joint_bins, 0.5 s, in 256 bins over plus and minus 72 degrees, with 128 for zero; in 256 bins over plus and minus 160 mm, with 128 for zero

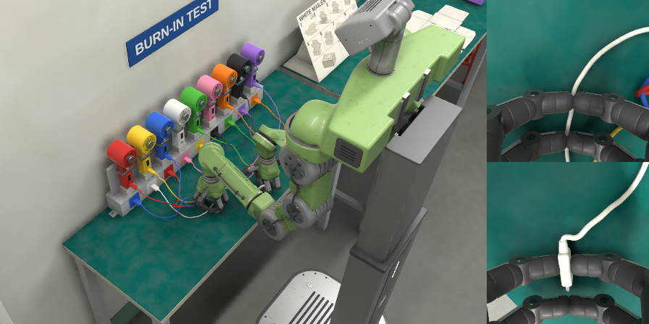R joints -30 -37 67 61 139 116 -161, 350 -53 5, -3 -7 -100, 88 -47 0, 3, tips 18 -11 130, 18 8 130, -18 6 129, -18 -6 129. L joints -9 -7 24 84 133 128 -24, 446 145 4, 0 3 -100, 97 22 0, 0, tips 18 10 131, 18 -3 131, -18 -7 131, -18 7 132. Torso joints 760. Base. Camera -345 1065 1531, 40 -55 -73, -79 -61 3

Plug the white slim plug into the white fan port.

128 128 128 128 128 128 128 0 128 128 128 128 127 127 128 128 128 128 128 128 132 120 133 132 128 128 99 0 128 128 128 128 128 128 128 128 128 128 128 128 128 128 128 128
